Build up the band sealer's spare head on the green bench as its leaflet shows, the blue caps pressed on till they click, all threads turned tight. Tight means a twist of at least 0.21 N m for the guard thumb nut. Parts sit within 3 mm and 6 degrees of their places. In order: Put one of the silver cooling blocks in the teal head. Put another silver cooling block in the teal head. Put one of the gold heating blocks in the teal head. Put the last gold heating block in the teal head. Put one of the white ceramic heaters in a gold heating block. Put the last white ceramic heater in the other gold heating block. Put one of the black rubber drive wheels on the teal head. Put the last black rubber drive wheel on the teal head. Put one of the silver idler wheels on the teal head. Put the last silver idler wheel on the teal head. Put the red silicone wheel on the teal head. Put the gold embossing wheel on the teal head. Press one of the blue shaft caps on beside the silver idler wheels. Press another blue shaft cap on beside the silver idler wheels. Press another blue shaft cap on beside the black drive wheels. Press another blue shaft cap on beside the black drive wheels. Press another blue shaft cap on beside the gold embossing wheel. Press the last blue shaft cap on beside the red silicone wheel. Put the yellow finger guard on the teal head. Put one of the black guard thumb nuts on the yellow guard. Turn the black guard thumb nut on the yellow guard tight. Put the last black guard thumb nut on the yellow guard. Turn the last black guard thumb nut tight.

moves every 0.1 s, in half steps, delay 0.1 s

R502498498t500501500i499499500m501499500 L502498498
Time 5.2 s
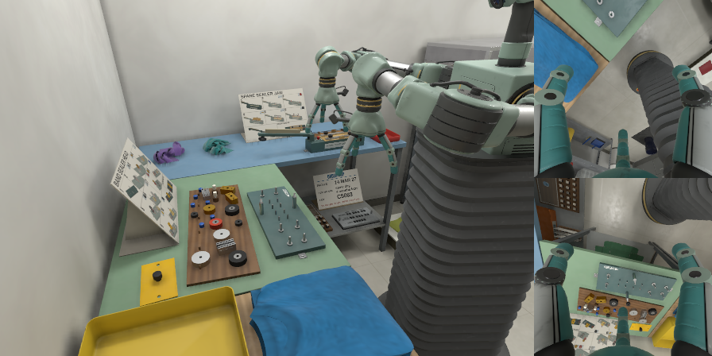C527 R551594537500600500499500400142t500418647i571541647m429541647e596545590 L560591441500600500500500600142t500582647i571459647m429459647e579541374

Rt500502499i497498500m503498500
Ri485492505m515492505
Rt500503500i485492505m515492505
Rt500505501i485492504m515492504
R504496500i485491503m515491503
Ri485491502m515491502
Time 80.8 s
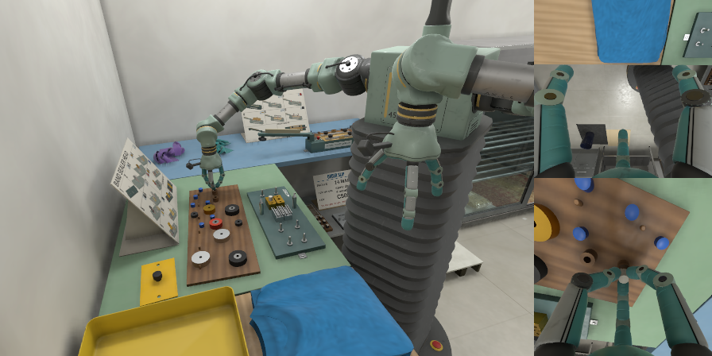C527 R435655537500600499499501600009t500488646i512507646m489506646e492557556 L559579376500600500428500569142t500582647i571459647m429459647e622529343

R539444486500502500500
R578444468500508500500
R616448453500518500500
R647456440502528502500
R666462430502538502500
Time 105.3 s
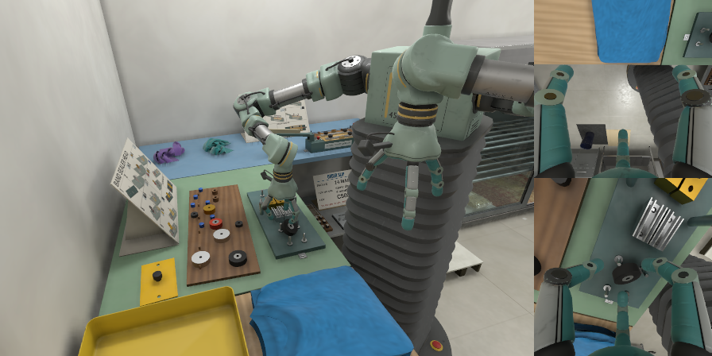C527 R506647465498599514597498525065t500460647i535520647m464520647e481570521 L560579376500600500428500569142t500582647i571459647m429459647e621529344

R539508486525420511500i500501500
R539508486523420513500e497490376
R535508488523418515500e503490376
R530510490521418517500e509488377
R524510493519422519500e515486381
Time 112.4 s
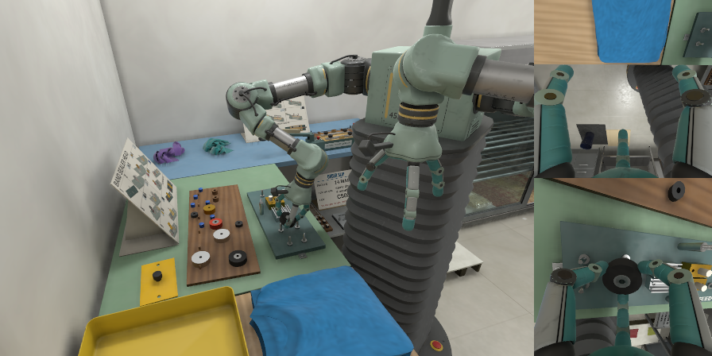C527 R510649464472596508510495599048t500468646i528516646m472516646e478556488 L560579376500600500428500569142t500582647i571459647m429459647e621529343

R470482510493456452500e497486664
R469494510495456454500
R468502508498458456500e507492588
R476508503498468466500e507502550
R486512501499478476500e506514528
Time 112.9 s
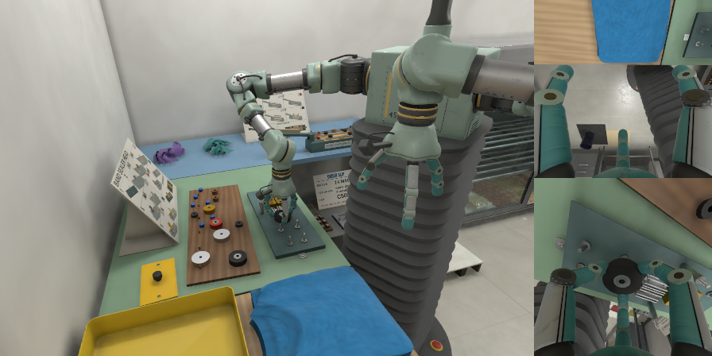C527 R504648466502600501480499598048t500468646i528516646m472516646e477552517 L560579376500600500428500569142t500582647i571459647m429459647e621529343

R496512500e502512508
R502512502
R502508502
R504506502
hold
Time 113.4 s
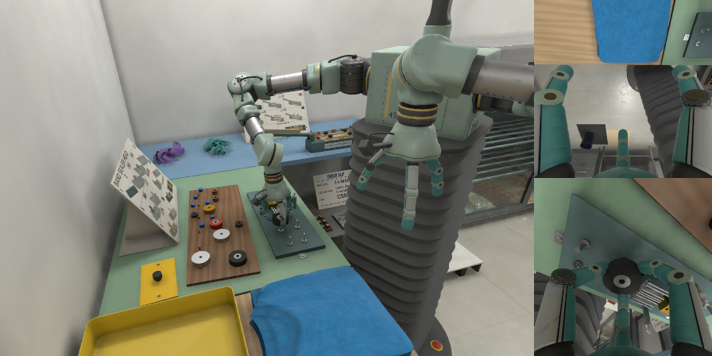C527 R503651466510599501473502596048t500468646i528516646m472516646e477553521 L560579376500600500428500569142t500582647i571459647m429459647e621529343

hold
Ri486493496
hold
hold
R502498500
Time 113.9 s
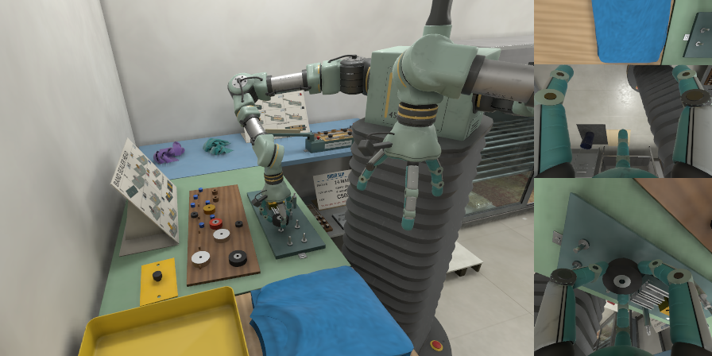C527 R503651466510599501473502596048t500468646i528516647m472516646e477554521 L560579376500600500428500569142t500582647i571459647m429459647e621529343

R502502500
R504504500
R504506500
R504506500
R502508500
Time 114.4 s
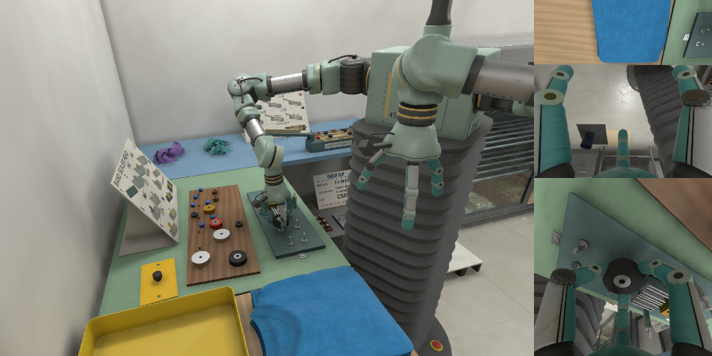C527 R503653466510599501473502596048t500468646i528516647m472516646e477555520 L560579376500600500428500569142t500582647i571459647m429459647e621529343

R502508500
R502510500
R502512500
R502512500
R502512500
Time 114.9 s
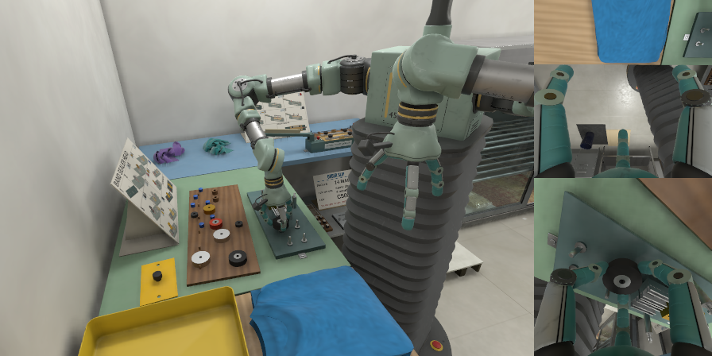C527 R503655466510599501473502596048t500468646i528517647m472516646e477556519 L560579376500600500428500569142t500582647i571459647m429459647e621529343

R502512500
R502512500
R502514500
R502512500
R502512500
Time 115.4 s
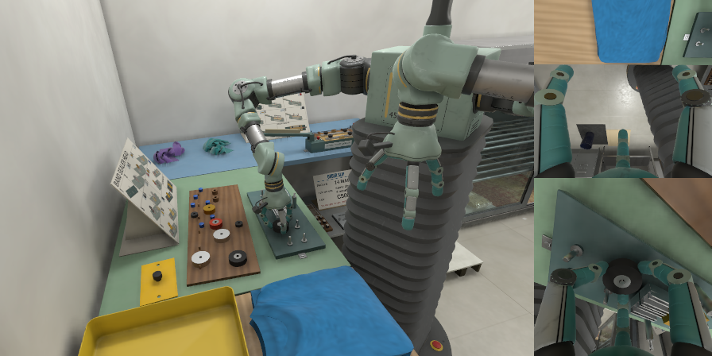C527 R503658466510599501473502596048t500468646i528517647m472516646e478558519 L560579376500600500428500569142t500582647i571459647m429459647e621529343

R502508500
hold
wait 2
R502496500t500507498i490494496m511494496
R502492500t500502499i496498499m504498499
R502480500t500499500i501500500m499500500
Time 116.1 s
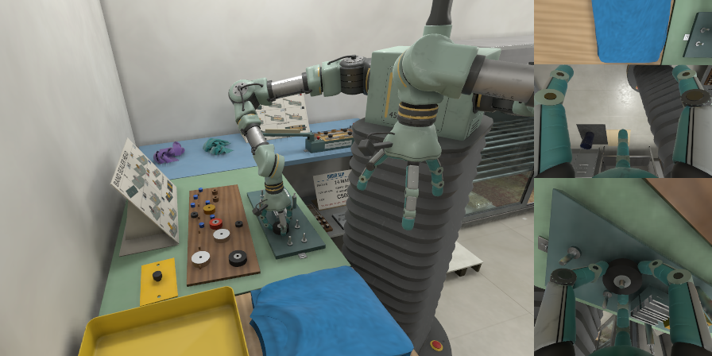C527 R503660466510600501473502596048t500469646i528517647m472516646e478559518 L560579376500600500428500569142t500582647i571459647m429459647e621529343

R498468496t500498500i502501500m498501500
R481454477500506502500t500497500i503502500m498501500
R455450454500514502500t500496500i504502500m497502500
R423452420500536504500t500488500i510506500m492505499
R396460394500558506500i509505500
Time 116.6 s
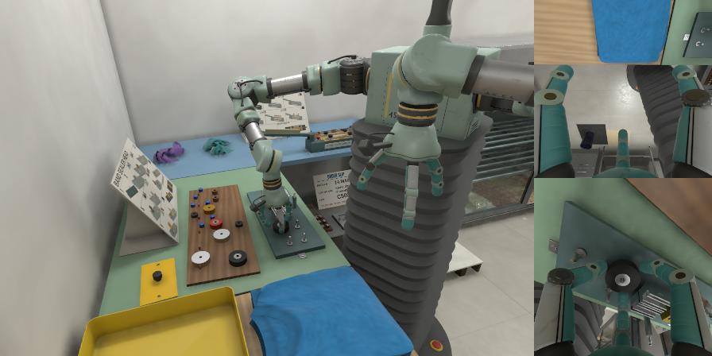C527 R501654463509600501475502597058t500465646i531519647m466520647e477556518 L560579376500600500428500569142t500582647i571459647m429459647e621529343

R381474379502578508500m494503500e495500412
R379488375503586510500m498501500e498508396
R391504386503590512500
R410518405503588512500i501500500
R438526435503572510500
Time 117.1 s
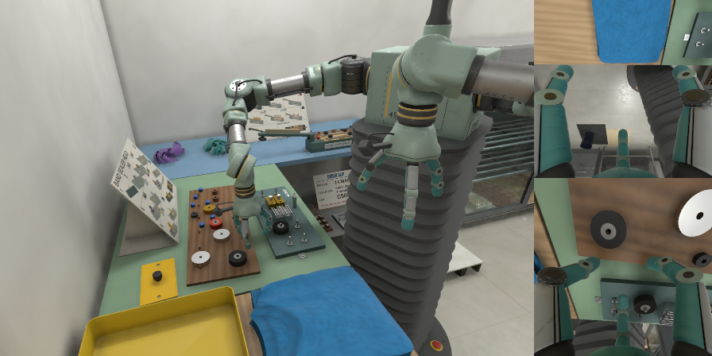C527 R480650443505600499517500599075t500455646i539523647m460523647e476555503 L559579376500600500428500569142t500582647i571459647m429459647e621529343

R466530464502552506500
R485524485502530504500
R496518494
R500510498
R502508500
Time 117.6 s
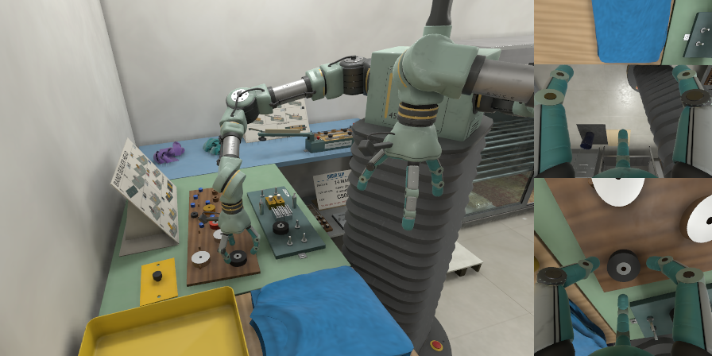C527 R470656432501600500556499583076t500454646i540523647m460523647e478561493 L560579376500600500428500569142t500582647i571459647m429459647e621529344

hold
hold
hold
hold
R502508504t500505501i496497500m504497500
R500520506498500500500
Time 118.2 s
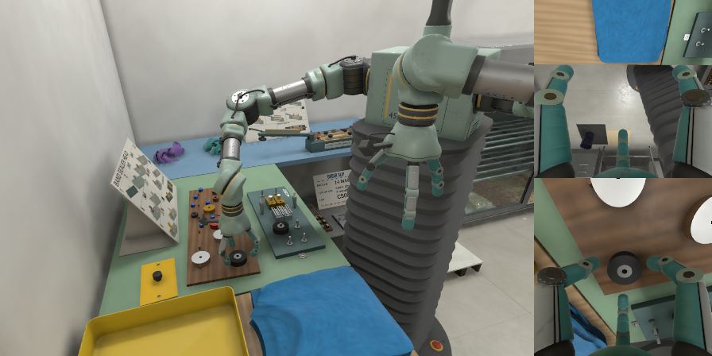C527 R469657432500600500556500583076t500455646i540523647m460523647e478562492 L560579376500600500428500569142t500582647i571459647m429459647e621529344

R502526506t500505500i496497500m504497500
R502524504t500505500i495497500m505498500
R502514502t500506500i495498500m505498500
Rt500505500i495498500m505498500
Rt500505500i495497500m505497500
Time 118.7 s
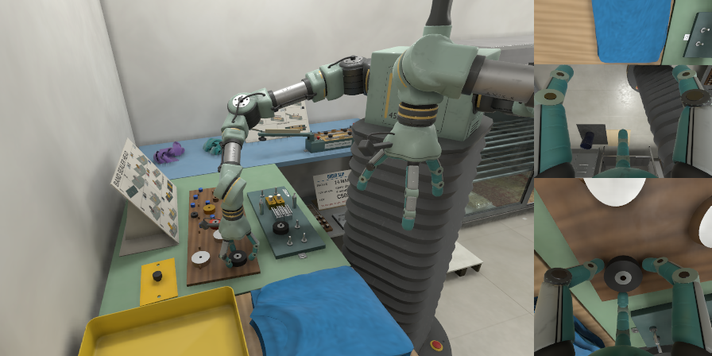C527 R469661433500600499556500583061t500462647i534519647m466520647e479565492 L560579376500600500428500569142t500582647i571459647m429459647e621529344

Rt500505500i495497500m505497500
Rt500501500i495497500m505497500
Ri499499500m505497500
Rm502499500
Rt500507498i494496498m505497498
Rt500511497i488493496m510494496
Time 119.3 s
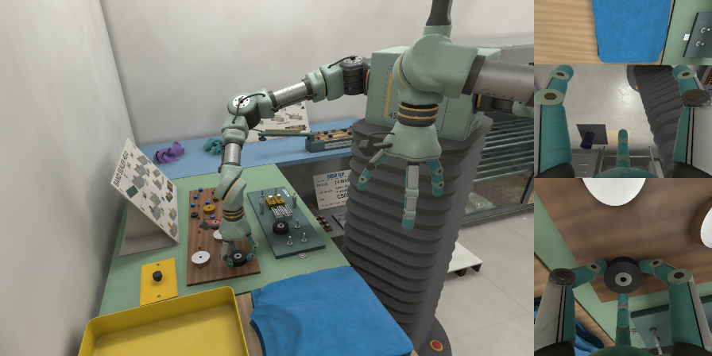C527 R469662433500600499556500583050t500466647i529517647m472516647e479565492 L560579376500600500428500569142t500582647i571459647m429459647e621529344

Rt500514496i484491494m514492494
hold
R506484504
R513472509
R536456526500496500500
R565448548500492500500
R596444573500480500500
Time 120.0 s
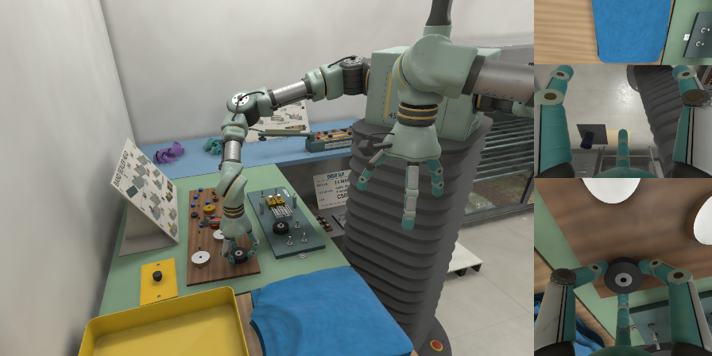C527 R471659434500600499556500583048t500468646i528516647m473516646e478563494 L560579376500600500428500569142t500582647i571459647m429459647e621529344

R621444591500470500500
R636448602500462500500
R644456606500460500500e498470568
R644464606502458500500
R640476604502458498500
